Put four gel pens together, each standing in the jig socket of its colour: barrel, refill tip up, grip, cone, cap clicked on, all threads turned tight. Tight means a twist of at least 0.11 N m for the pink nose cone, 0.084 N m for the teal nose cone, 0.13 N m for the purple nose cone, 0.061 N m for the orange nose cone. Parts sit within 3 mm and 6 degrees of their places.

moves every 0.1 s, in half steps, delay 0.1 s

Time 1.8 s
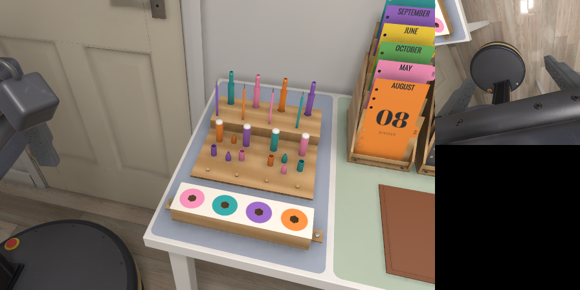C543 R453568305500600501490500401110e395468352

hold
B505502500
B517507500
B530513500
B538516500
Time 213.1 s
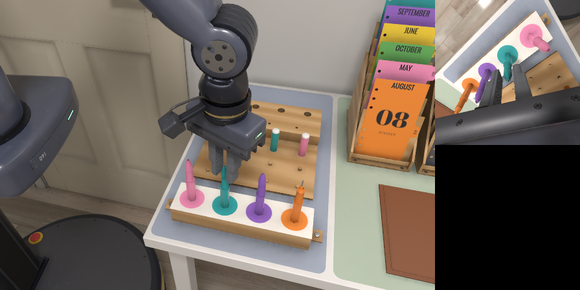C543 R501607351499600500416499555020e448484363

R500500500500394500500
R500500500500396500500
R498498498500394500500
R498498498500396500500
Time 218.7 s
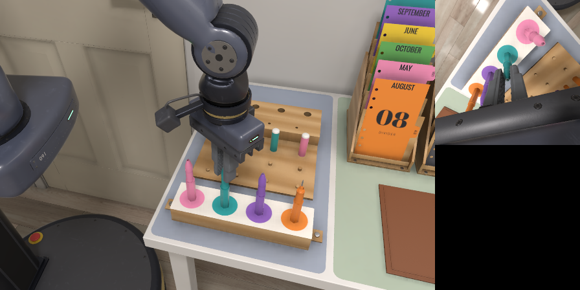C543 R501607351499600500442500581012e448484363

R500500500502598500500
R500500500502564500500
hold
hold
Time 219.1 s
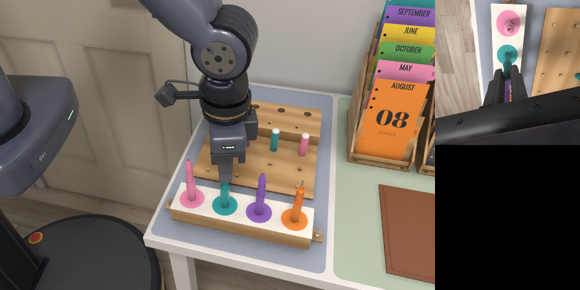C543 R501607351500600501496499600012e448484363

R498500500500500500500
hold
hold
R498500498500480500508
R498500498500458500500
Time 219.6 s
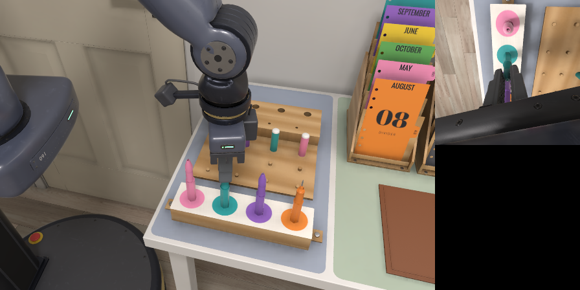C543 R501607351500600501494499600012e448484363

R498500500500428500500
R500498500500404500500
R500498500500394500500
R498498498500390500500
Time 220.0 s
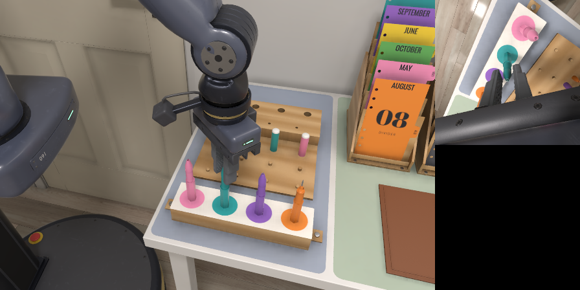C543 R501607351499600500439499579020e448484363

R498500498500390500500
R500498500500390500500
R500498500500388500500
R498498500500388500500
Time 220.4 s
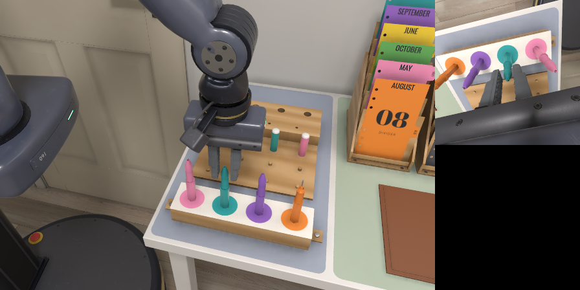C543 R501607351500600500400500508020e448484363

R498500498500392500500
R498500498500388500500
R498498500500390500500
R498498500500392500500
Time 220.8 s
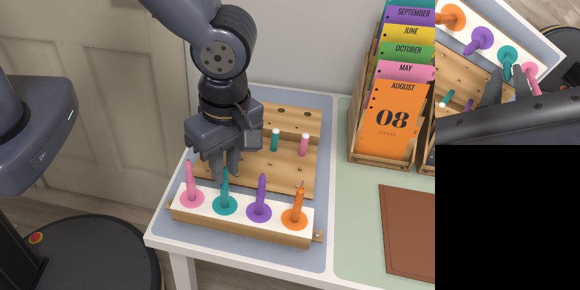C543 R501607351500600500427500431020e448484363

R500498500500390500500
R500500500500390500500
R498500500500388500500
R498500498500390500500
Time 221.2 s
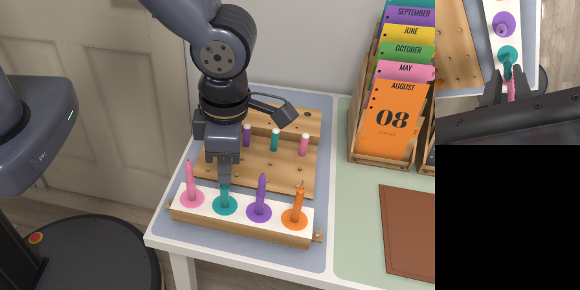C543 R501607351500600500501500400020e448484363

R498498498500388500500
R498498500498390500500
R498498500498390500500
R500498500500392500500
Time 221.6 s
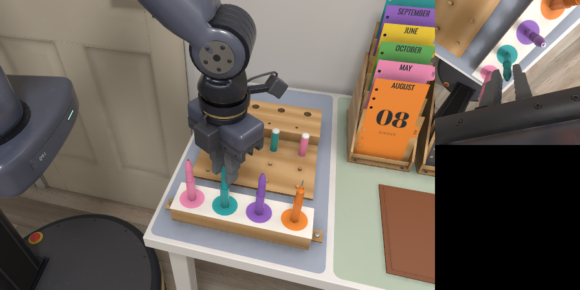C543 R501607351500600500576500435020e448484363

R500498500500392500500
R498500500500398500500
R498500500500434500500
R498500498500478500500
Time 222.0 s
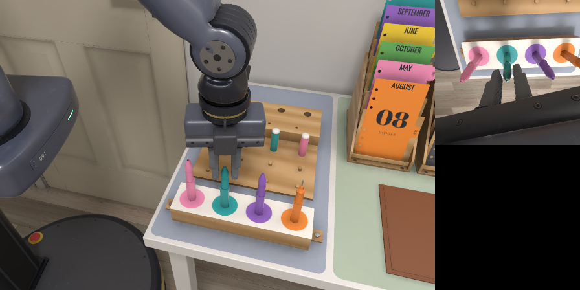C543 R501607351500600500600500505020e448484363

hold
hold
R498498500500518500480
R498498500500540500500
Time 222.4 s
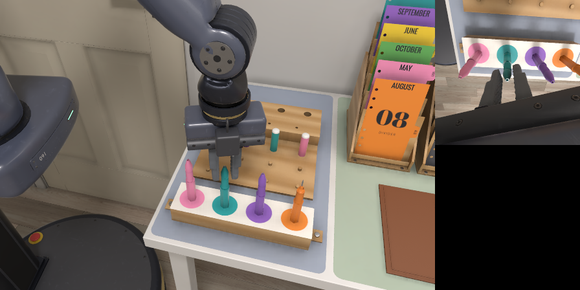C543 R501607351500600500600500507020e448484363

R500498500500570500500
R500498500500596500500
R498500500500608498500
R498500500500610498500
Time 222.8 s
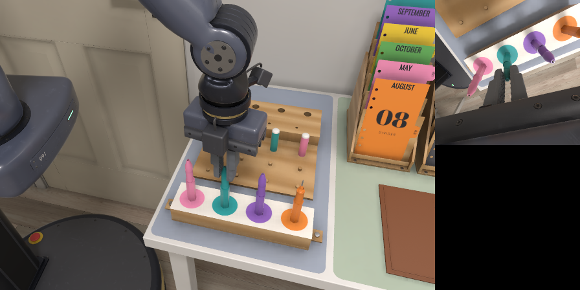C543 R501607351500600500587500451012e448484363

R500498498500610500500
R500498498502610500500
R500498498500610498500
R498498500500608498500
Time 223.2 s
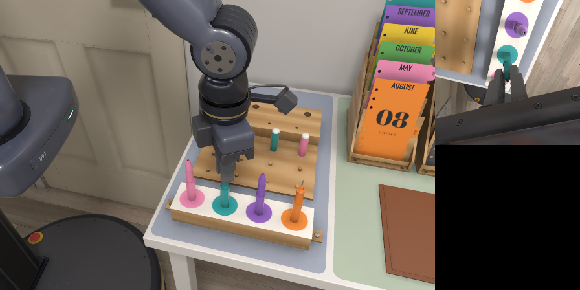C543 R501607351500600500522500402012e448484363

R500500500500610498500
R500500500500612498500
R498498498500610500500
R498498498500610500500
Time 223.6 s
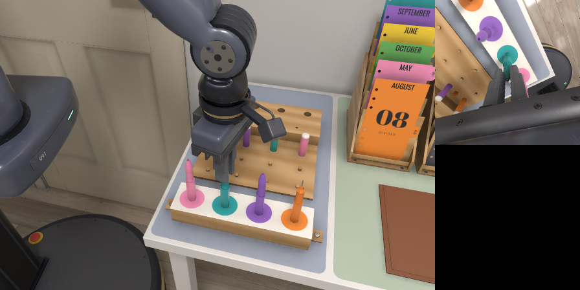C543 R501607351500600500442500418012e448484363

R498498500500610500500
R498500500500610500500
R498500500500610498500
R498500500500610498500
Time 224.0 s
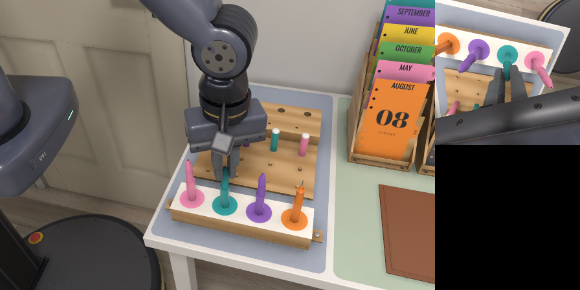C543 R501607351499600500401499488012e448484363

R500498500500610500500
R500498498502610500500
R498498498502610498500
R498498500500610498500
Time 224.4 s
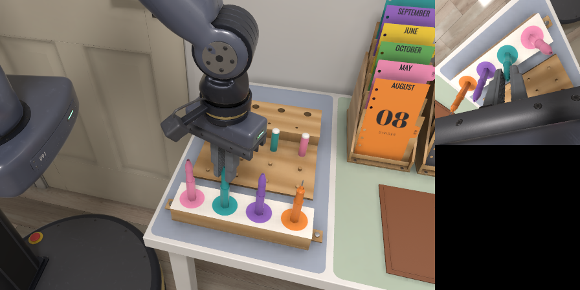C543 R501607351499600500418499557012e448484363

R500498500500610500500
R500498500500602500500
R498498500500564500500
hold
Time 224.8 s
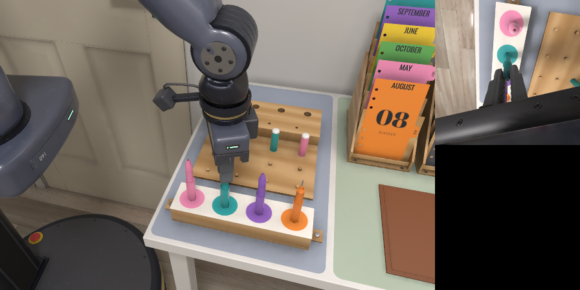C543 R501607351500600501490499600011e448484363

hold
hold
R498500500500500500511
hold
hold
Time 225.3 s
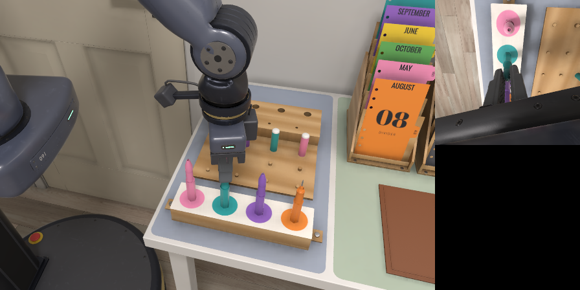C543 R501607351500600500494500600012e448484363

hold
R500498498
hold
hold
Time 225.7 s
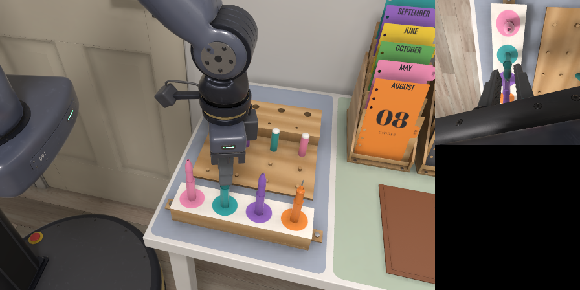C543 R501607351500600500494500600022e448484363

hold
R498482500
R498462500500498500500
R499436504500478500500
R500418510500454500500
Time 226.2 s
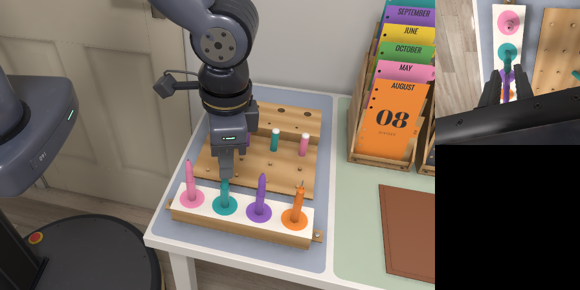C543 R501602351500600500492500600022e446482363

R501416532500432500500
R505430558500418500500
R509460580500412500500
R511492593500412502500
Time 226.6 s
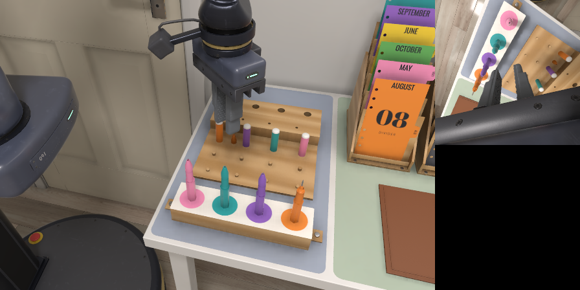C543 R502586360500600500441500581022e436476369

R511514597500412502500
R511524597500412500500
R511534593502414500500
R508544588502414500500
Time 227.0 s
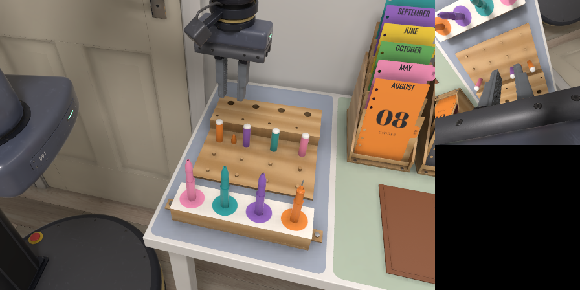C543 R505588379499600499406500534022e439477377

R508558578502412500500
R506572564502412500500
R505582544500412500500
R502586528500410500500
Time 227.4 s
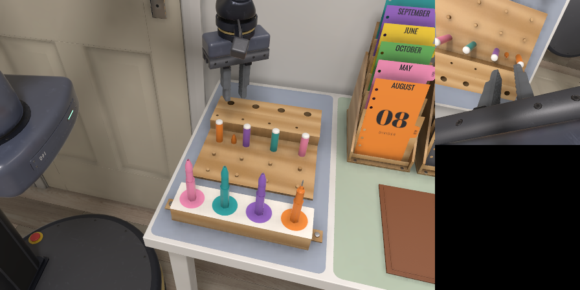C543 R507603398499600500408499461022e447483385

R500578512502412500500
R498568502502414500500
R498554498502424500500
R498544498500438500500
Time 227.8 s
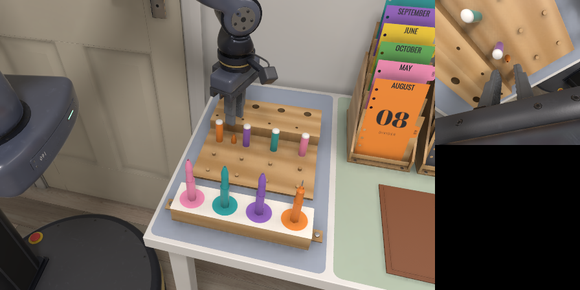C543 R507620400499600500450499413022e457492389

R500530498500464500500
R498518498
R498508498
hold
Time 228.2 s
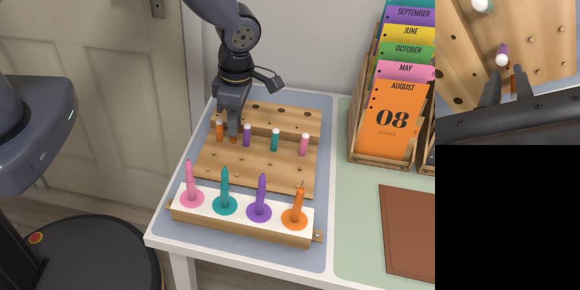C543 R507626400499600500471499404022e461497390

hold
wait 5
R498508498
R498520498
R500528498
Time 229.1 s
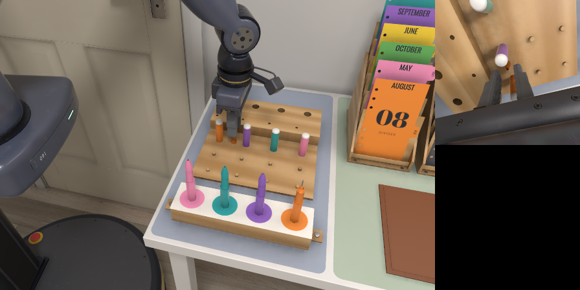C543 R507627400499600500471499404022e462497390

R500530498
R498524498
R498514498
R498506498
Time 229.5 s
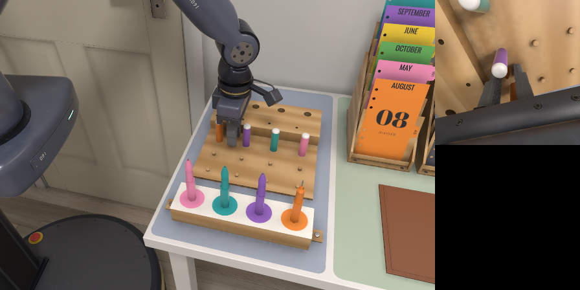C543 R507633400499600500471499404022e465502391

hold
hold
R500498500500500498488
hold
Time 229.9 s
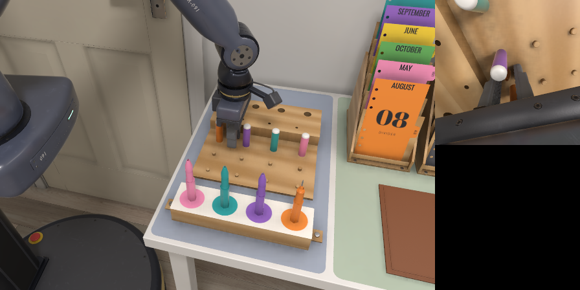C543 R507634400499600500471499404022e465502391

hold
R498498498500500500497
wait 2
R498482498
R498462498502496500500
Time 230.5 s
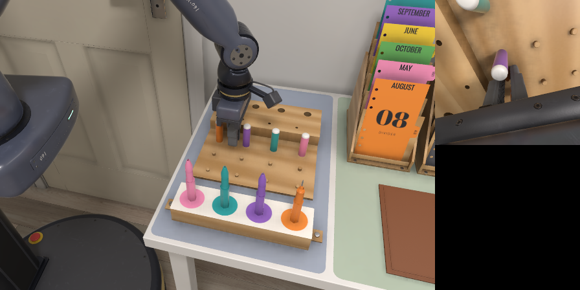C543 R507634400500600499471499404012e465502391

R498436498502484500500
R500414498502470500500
R503400491504458499500
R505402481504450499500
